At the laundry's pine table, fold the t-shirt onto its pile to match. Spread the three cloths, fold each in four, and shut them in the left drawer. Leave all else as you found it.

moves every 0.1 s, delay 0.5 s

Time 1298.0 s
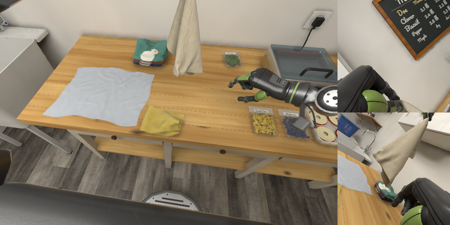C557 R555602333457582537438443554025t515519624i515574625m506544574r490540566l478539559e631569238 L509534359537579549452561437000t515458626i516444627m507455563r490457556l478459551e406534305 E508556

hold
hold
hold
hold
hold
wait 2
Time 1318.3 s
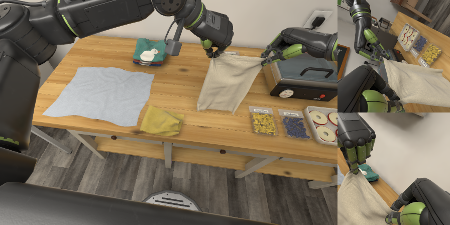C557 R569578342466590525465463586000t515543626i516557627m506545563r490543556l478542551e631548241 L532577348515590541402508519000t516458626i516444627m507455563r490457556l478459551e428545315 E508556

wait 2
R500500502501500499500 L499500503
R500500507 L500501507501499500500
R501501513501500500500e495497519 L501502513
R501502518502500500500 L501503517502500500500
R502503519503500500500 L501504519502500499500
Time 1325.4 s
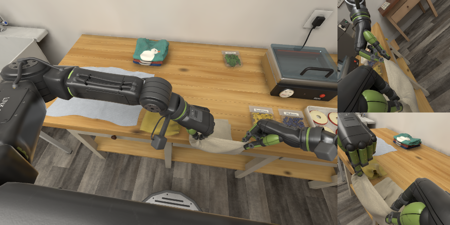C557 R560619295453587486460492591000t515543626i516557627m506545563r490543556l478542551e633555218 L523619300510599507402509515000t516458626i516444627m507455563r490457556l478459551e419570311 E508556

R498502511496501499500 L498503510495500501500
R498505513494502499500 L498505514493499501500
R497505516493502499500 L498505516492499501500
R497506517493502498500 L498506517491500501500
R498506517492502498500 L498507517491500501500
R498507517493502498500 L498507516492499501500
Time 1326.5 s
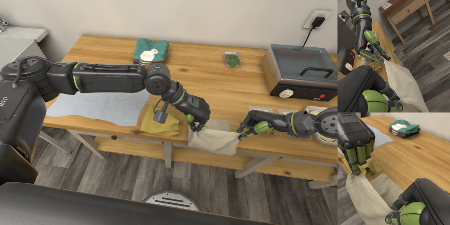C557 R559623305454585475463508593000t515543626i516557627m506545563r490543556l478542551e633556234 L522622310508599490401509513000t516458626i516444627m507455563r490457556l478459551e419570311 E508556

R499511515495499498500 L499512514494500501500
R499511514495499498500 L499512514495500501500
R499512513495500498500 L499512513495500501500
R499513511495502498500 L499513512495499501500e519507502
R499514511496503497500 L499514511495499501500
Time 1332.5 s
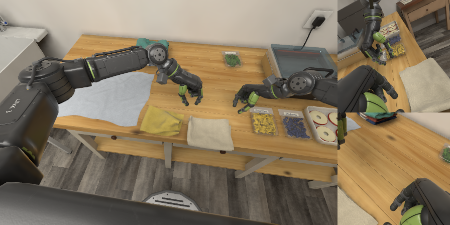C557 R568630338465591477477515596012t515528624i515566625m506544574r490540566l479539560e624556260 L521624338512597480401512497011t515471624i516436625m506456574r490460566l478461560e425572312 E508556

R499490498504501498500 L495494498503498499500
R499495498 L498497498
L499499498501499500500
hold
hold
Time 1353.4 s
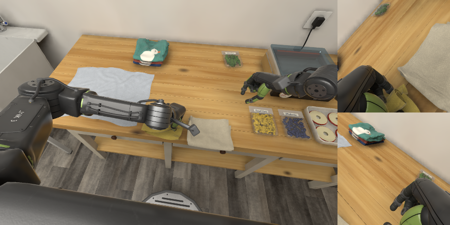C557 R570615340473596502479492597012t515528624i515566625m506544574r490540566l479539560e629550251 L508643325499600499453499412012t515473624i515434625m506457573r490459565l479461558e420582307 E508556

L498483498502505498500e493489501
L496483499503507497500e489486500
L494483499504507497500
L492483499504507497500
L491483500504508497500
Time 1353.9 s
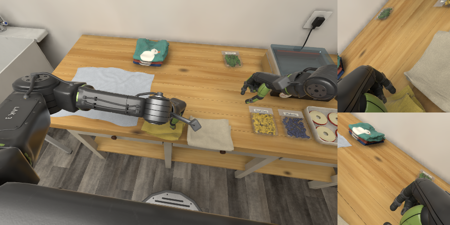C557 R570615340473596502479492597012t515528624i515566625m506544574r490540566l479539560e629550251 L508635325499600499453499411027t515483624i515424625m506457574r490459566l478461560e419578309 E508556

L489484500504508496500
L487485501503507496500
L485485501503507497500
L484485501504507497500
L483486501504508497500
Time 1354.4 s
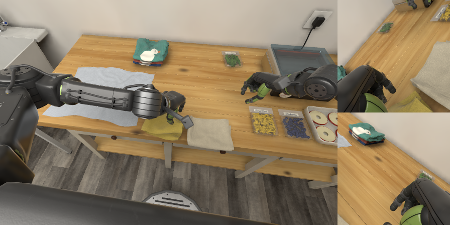C557 R570615340473596502479492597012t515528624i515566625m506544574r490540566l479539560e629550251 L506625325504600504444506417028t515483624i515424625m506457574r490459566l478461560e412572308 E508556

L482487502504508497500
L480486503504507497500
L479487503504507496500
L481490502503507497500
L483492502503505498500
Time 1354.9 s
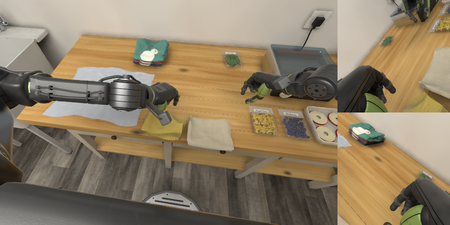C557 R570615340473596502479492597012t515528624i515566625m506544574r490540566l479539560e629550251 L499617327511599510434515427028t515483624i515424625m506457574r490459566l478461560e400567301 E508556

L487494501502504498500
L492497500
L496499499500501499500
L499500499
hold
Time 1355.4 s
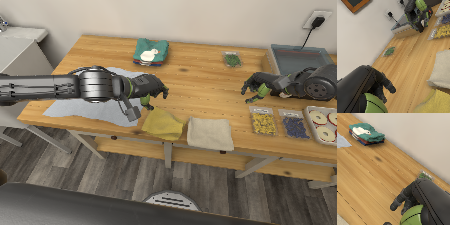C557 R570615340473596502479492597012t515528624i515566625m506544574r490540566l479539560e629550251 L490610329518597515425524438028t515483624i515424625m506457574r490459566l478461560e386561290 E508556

hold
hold
hold
L500501498
hold
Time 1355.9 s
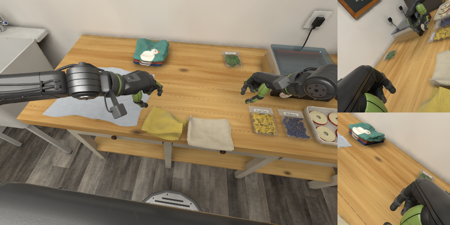C557 R570615340473596502479492597012t515528624i515566625m506544574r490540566l479539560e629550251 L486608330521596516424526441028t515483624i515424625m506457574r490459566l478461560e382560286 E508556

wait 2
L500501498 B500502500
B500508500
B501517500
B501526500
L496501499500500500500 B501535500
B501543500
B502550500
B502554500
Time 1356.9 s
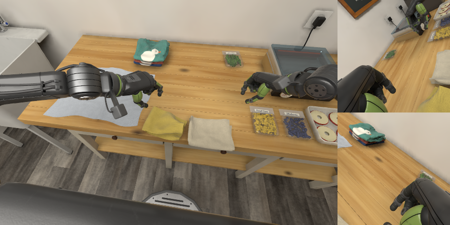C557 R569616340472596502479492597012t515528624i515566625m506544574r490540566l479539560e627550251 L486608330521597516423526441028t515483624i515424625m506457574r490459566l478461560e381560286 E508556

B502558500
B502561500
B502564500
B502565500
B502565500
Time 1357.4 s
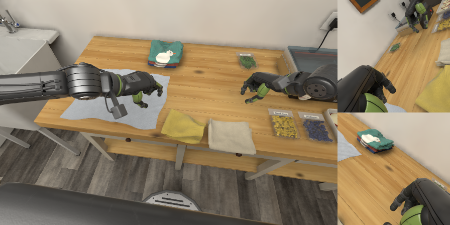C557 R570615340473596502479492597012t515528624i515566625m506544574r490540566l479539560e631550251 L486608330521597516423526441028t515483624i515424625m506457574r490459566l478461560e385560286 E508556

B502562500
B502559500
B502555500
B502549500
B501542500
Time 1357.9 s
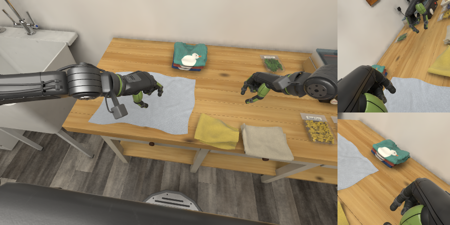C557 R570615340473596502479492597012t515528624i515566625m506544574r490540566l479539560e632550250 L486608330521597516423526441028t515483624i515424625m506457574r490459566l478461560e386560285 E508556

B501536500
B501527500
B501518500
B500509500
hold
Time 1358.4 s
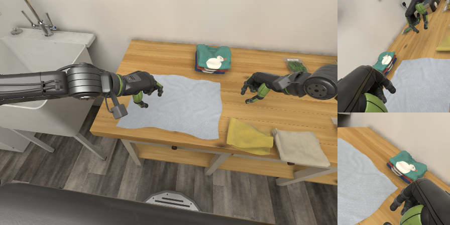C557 R570615340473596502479492597012t515528624i515566625m506544574r490540566l479539560e629550251 L486608330521597516423526441028t515483624i515424625m506457574r490459566l478461560e383560286 E508556

hold
hold
hold
hold
hold
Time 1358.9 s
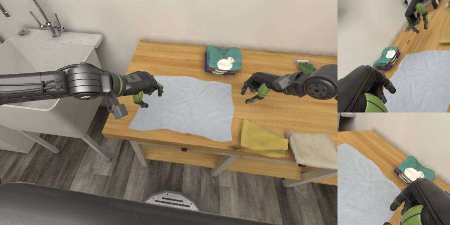C557 R570615340473596502479492597012t515528624i515566625m506544574r490540566l479539560e630550250 L487608330521597516423526441028t515483624i515424625m506457574r490459566l478461560e384560286 E508556

hold
hold
E492500
E477500
E465500
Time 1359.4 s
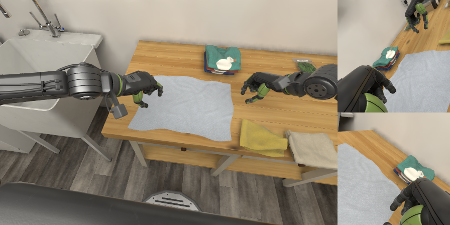C557 R570615340473596502479492597012t515528624i515566625m506544574r490540566l479539560e629550251 L486608330521597516423526441028t515483624i515424625m506457574r490459566l478461560e383560286 E508556

E468500
hold
hold
hold
hold
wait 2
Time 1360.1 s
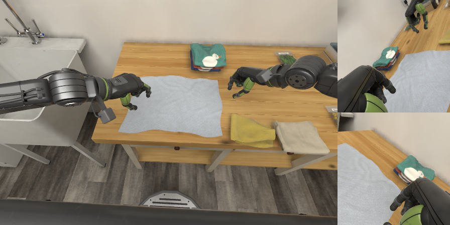C557 R557615347473596499468492594012t515528624i515566625m506544574r490540566l479539560e626550265 L475608328519597518430526433028t515483624i515424625m506457574r490459566l478461560e377560273 E502556

L503500503500499500500t500501500i500499500
L506500508499497500500
L510501515499495501500
L513502520499493501500
L515504525498492501500
L516505528497491501500
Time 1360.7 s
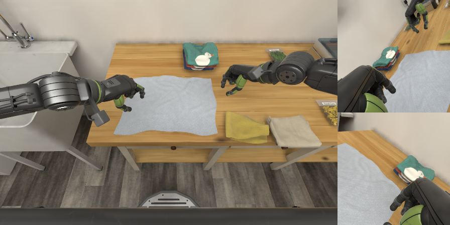C557 R554615348473596498465492593012t515528624i515566625m506544574r490540566l479539560e624550269 L472608327518597518433526431028t515483624i515424625m506457574r490459566l478461560e376560269 E500556

L517506529498491502500
L516507528498491502500
L515509527498490501500e531503527
L515510527498490501500e530505524
L514510527498491501500e531506522
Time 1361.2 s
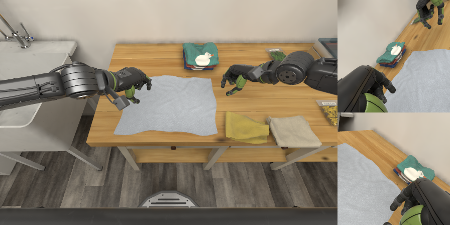C557 R554615348473596498465492593012t515528624i515566625m506544574r490540566l479539560e624550269 L478609338515597517441523423029t515484624i515423625m506457574r490459566l478461560e383562279 E500556

L513512526498491501500
L512512526498490502500
L512513525498490502500
L511513525498490501500
L510514524498491501500
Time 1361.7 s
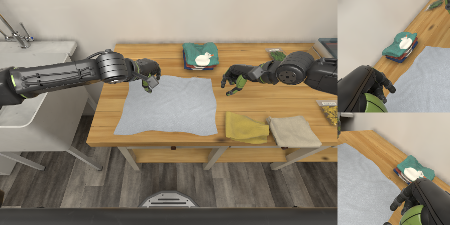C557 R554615348473596498465492593012t515528624i515566625m506544574r490540566l479539560e624550269 L487614354509598515454517413029t515484624i515423625m506457574r490459566l478461560e397564293 E500556

L510514524498491501500
L509515524498491501500
L508516523497491501500
L507519522497491501500
L507522521497491500500e543507506
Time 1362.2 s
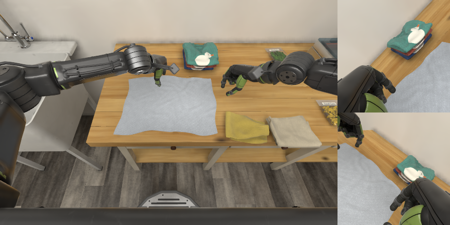C557 R554615348473596498465492593012t515528624i515566625m506544574r490540566l479539560e624550269 L493621368504599511470512405029t515484624i515423625m506457574r490459566l478461560e412568301 E500556

L506524520497491500500
L505521517497492500500
L503519512498494501500
L502513507499496501500
L500509503499497500500
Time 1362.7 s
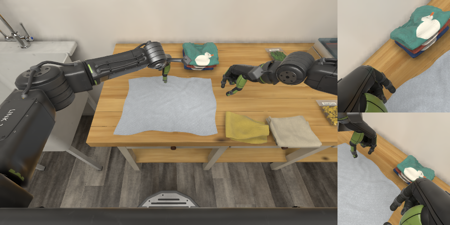C557 R554615348473596498465492593012t515528624i515566625m506544574r490540566l479539560e624550268 L498630381501600506486506401029t515484624i515423625m506457574r490459566l478461560e429571306 E500556

hold
L498500497
hold
hold
L498500496
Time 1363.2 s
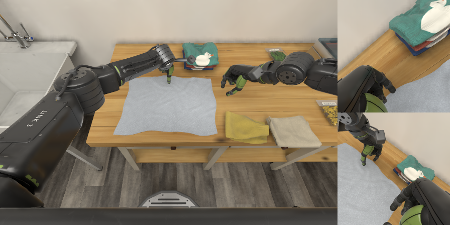C557 R554616348473596498465492593012t515528624i515566625m506544574r490540566l479539560e624550268 L500640390500600501498501400029t515484624i515423625m506457574r490459566l478461560e447575307 E500556

L498502496
L498504496
L498505497
L498507497501500500500
L498507496
L497507496
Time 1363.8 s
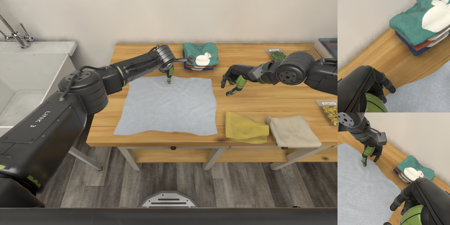C557 R554616348473596498465492593012t515528624i515566625m506544574r490540566l479539560e624550268 L500641390500600501499501400029t515484624i515423625m506457574r490459566l478461560e449575306 E500556

L497505496
L498504496
hold
L498501495
hold
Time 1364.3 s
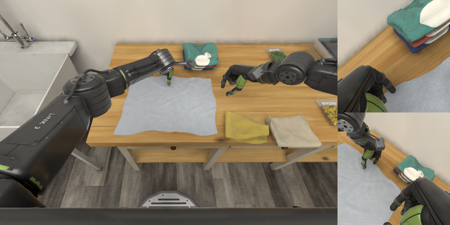C557 R554616348473596498465492593012t515528624i515566625m506544574r490540566l479539560e624550268 L500645391500600501499501400029t515484624i515423625m506457574r490459566l478461560e451577306 E500556

hold
L497502495
L497502495501499500500i499499501
hold
L496502495501500500500t501499501
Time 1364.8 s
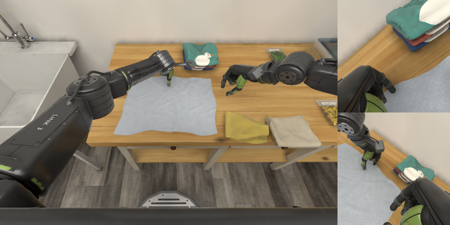C557 R554616348473596498465492593012t515528624i515566625m506544574r490540566l479539560e624550269 L500646392500600501498501400030t515485624i515423625m506457574r490459566l478461560e452578305 E500556

hold
hold
hold
Lt500494500i501507500
hold
Li500508499
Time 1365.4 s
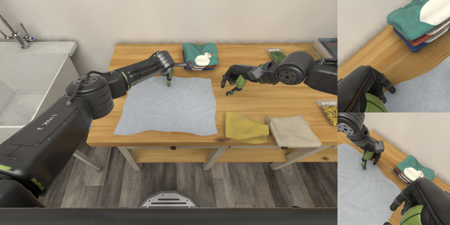C557 R554616348473596498465492593012t515528624i515566625m506544574r490540566l479539560e624550269 L500646392500600502499502400030t515485624i515423626m506457574r490459566l478461560e452578306 E500556

Lt500494499i500507499
Li500506500
L497503495t500494499i500504500
Lt500495500i500505500
Li500505500
Lt500496500i500505500
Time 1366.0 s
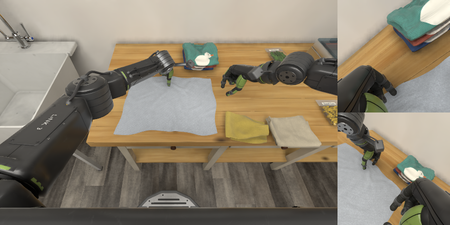C557 R554616348473596498465492593012t515528624i515566625m506544574r490540566l479539560e624550269 L500646392500600502499502400025t515483625i515429626m507457574r490459566l478461560e452578306 E500556

Lt500495500i501506500
Lt500494500i501506500
Lt500494500i501506500
Lt500494500i500506500
Lt500493500i500506500
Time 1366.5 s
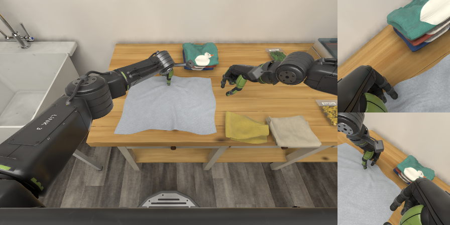C557 R554615348473596498465492593012t515528624i515566625m506544574r490540566l479539560e624550269 L500646392500600502499502400016t515478624i515438626m507457574r490459566l478461560e452578306 E500556

Lt500493500i501507499
Lt501492499i501506498
Lt501492499
Lt500495499
Lt501489497i501507497m500500499r500500499l501500499
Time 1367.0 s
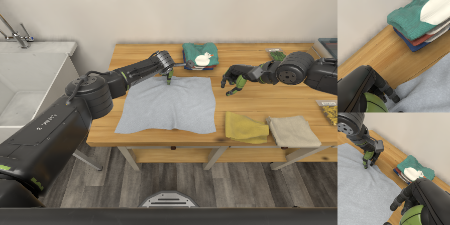C557 R554615348473596498465492593012t515528624i515566625m506544574r490540566l479539560e624550269 L500646392500600502499502400008t515474625i516445626m507457574r490459566l478461560e452578306 E500556

Lt502482495i503513494m500500497r500500497l501500497
Lt502478493i503517492
L497503495m500500497r500500497l501500497
Li503513493m500500497r500500497
Lm500500497l500500498
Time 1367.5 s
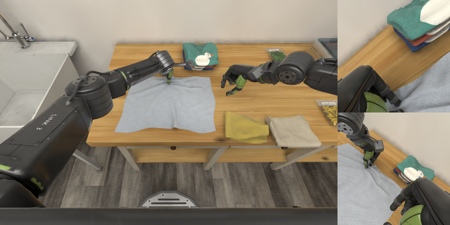C557 R554616349473596498465492593012t515528624i515566625m506544574r490540566l479539560e624550269 L500646392500600502499502400001t514471625i517453624m507457574r490459566l478461560e452578306 E500556

Lm500500497r500500497l500500498
Lm500500497l500500498
Lm500500497r500499497l500499498
Lm500500497l500499498
Lr500499498
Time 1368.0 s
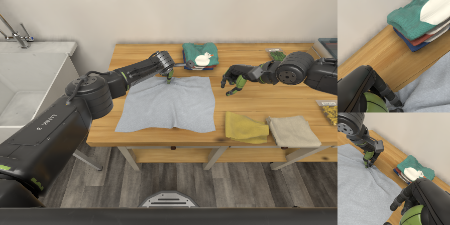C557 R554615348473596498465492593012t515528624i515566625m506544574r490540566l479539560e624550269 L500646392500600502499502400000t514468624i518455623m507457569r490460561l479461556e452578306 E500556

Lm500499498r500499498l500499499
Ll500499499
Lm500499499r499499499
Lr499498499
hold
Lr500499500
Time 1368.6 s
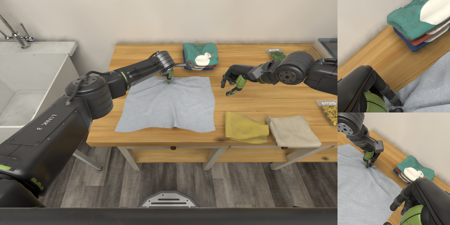C557 R554615348473596498465492593012t515528624i515566625m506544574r490540566l479539560e624550269 L500646392500600502499502400000t514468624i518455624m507456564r490459557l478459552e452578306 E500556

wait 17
R498500499500500501500 L497499496501500500500
R498499499500500502500 L497494496502500500500
R498498498499501503500 L498485497503500500500t503481494
R498497497499501504500 L499477498504500500500
R498496497499501505500 L499471498505500500500
R498496497498501506500 L499469498505500500500
R498497498498501506500 L500468499505500500500e500486504
R498497498498501506500 L499470500504500500500e502486504
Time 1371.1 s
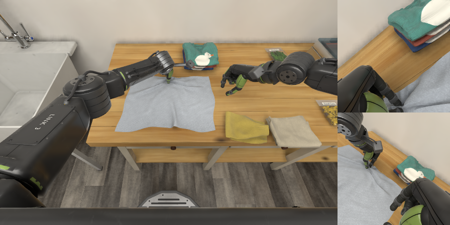C557 R553615348471596498466491593012t515528624i515566625m506544574r490540566l479539560e624551268 L500645391500600504499504400000t514467624i518455624m507455563r490457556l478458551e450578305 E500556

R498496498498501507500 L499469500504500500500e500486502
R498496498499501507500 L499469498505501500500
R498496498499501506500 L499469497505501500500
R498497497498501506500 L499470497505500499500
R498496498498501506500 L499470497506501499500
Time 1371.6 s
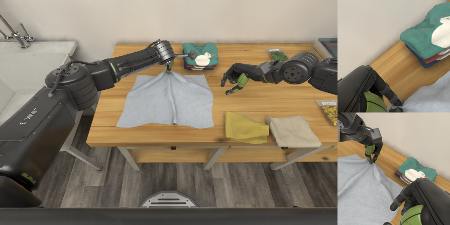C557 R553613348461592496468491594012t515528624i515566625m506544574r490540566l479539560e625551267 L500629393500599513499513401000t514467624i518454624m507455563r490457556l478458551e444572307 E500556

R498496498499502506500 L499470497507502500500
R497496499499502506500 L498470497507502500500
R497496498498501506500 L499469496507502499500e497489501
R498496498498501506500 L498470496507502499500e497489501
R498496498499501507500 L498470496508502500500e498490501
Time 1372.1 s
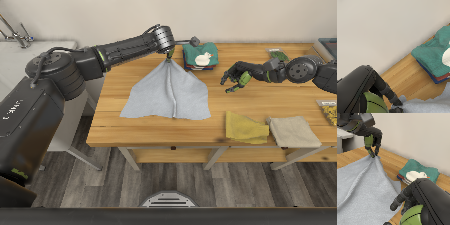C557 R552611348450586494471490595012t515528624i515566625m506544574r490540566l479539560e626553265 L501613393501598522498522402000t514467624i518454624m507455563r490457556l478458551e438565309 E500556

R498497498499501507500 L498470496508501500500e498492500
R498497498498501506500 L499470496507502500500e499493500
R498496498498501506500 L499470496507502499500e498490500
R498496498498501506500 L498470496507503499500
R498496498498501507500 L498469494506506499500
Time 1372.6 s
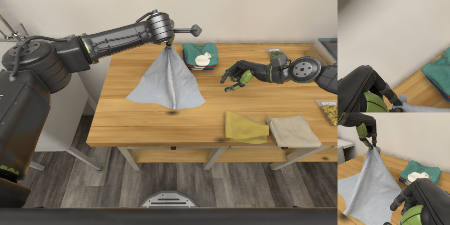C557 R551609348440580493475490596012t515528624i515566625m506544574r490540566l479539560e627555264 L500597393502594535495535406000t514467624i518454624m507455563r490457556l478458551e432558309 E500556

R498495498498501507500 L497466493505509499500
R497496498498501507500 L497465491504511499500
R497496498499501507500 L496464489504511499500
R498496498498502507500 L496466488504511499500e487487495
R498496498498502507500 L496469487503511499500
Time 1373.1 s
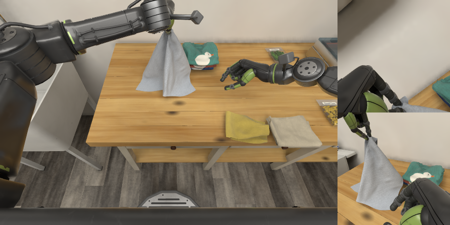C557 R551606348431572491478491597012t515528624i515566625m506544574r490540566l479539560e627558262 L500580392505588547491547412000t514467624i518454624m507455563r490457556l478458551e428552308 E500556

R498496499498501507500 L496473486503510499500
R498497499498501507500 L496479486503510499500
R498496499499501507500 L496485487503512499500
R498496498499501506500 L496491488501514500500
R498497498498501506500e496512505 L496494488500515500500
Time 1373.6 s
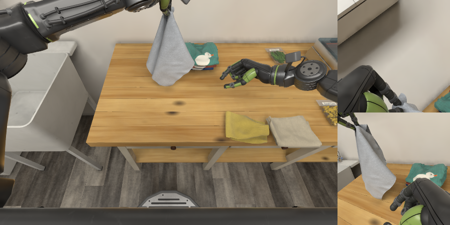C557 R550604348422562491482492598012t515528624i515566625m506544574r490540566l479539560e627561261 L500562388516584551475553419000t514467624i518454624m507455563r490457556l478458551e418545305 E500556

R499497498498501505500 L496494488500515501500
R499497498499501505500 L496495488500515501500
R498496498499501506500 L496495487499515501500
R498497498499501506500e495513506 L496496487499515501500
R498497499499501505500 L495495487500515501500
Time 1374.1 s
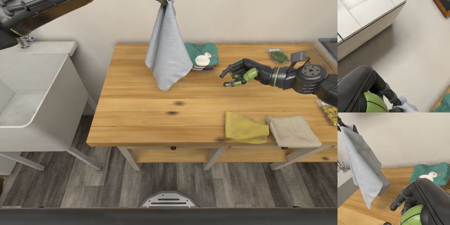C557 R549602348415551491485492599012t515528624i515566625m506544574r490540566l479539560e627564260 L499553382527583549459556429000t514467624i518454624m507455563r490457556l478458551e410542301 E500556

R498497498498501505500 L496495487500515501500e501508502
R498497498498501506500e495513505 L496496487499515502500
R499498498499501506500 L496496487499515502500
R499498498499501505500 L497498486499515501500
R499496499499501505500e494512506 L497497486500515501500
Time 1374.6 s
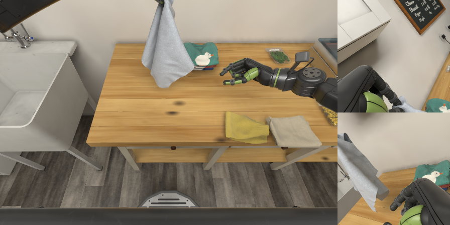C557 R549600348410542491487494599012t515528624i515566625m506544574r490540566l479539560e627567259 L497550377538584539439555442000t514467624i518454624m507455563r490457556l478458551e404540297 E500556

R498497498499501505500e494514505 L496497486500515501500
R499498498498501506500 L495497485499516501500
R499498498498501506500 L496498485499516502500
R499497498499501505500 L496498486500515502500
R498498498499501505500e493515505 L496498485500515501500
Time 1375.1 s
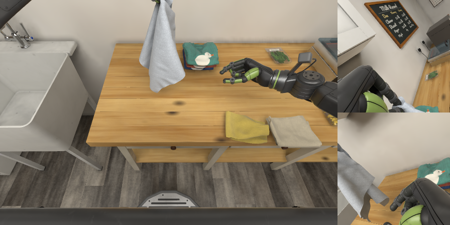C557 R548598348406533492490495599012t515528624i515566625m506544574r490540566l479539560e627571258 L496548370545585527425552460000t514467624i518454624m507455563r490457556l478458551e402544297 E500556

R498497498499501506500 L496498485499515501500
R499499498498501506500 L496499485499515501500
R499498498499501505500 L496499485499515502500
R499498498499501505500e493514505 L496499485500514502500
R499498498499501505500 L496499486500513501500e518495509
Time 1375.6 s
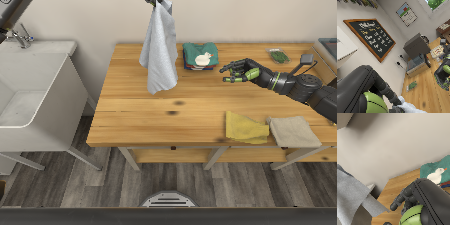C557 R547596348403522493492497600012t515528624i515566625m506544574r490540566l479539560e626576256 L493547362549587511415550485000t514467624i518454624m507455563r490457556l478458551e406548300 E500556

R499499497499501504500 L496500488499511501500e516496506
R499498498500501503500e493512506 L497500490499508501500e515496506
R499500498500500502500e492513506 L498501493500506501500
R499499498 L499500495
hold
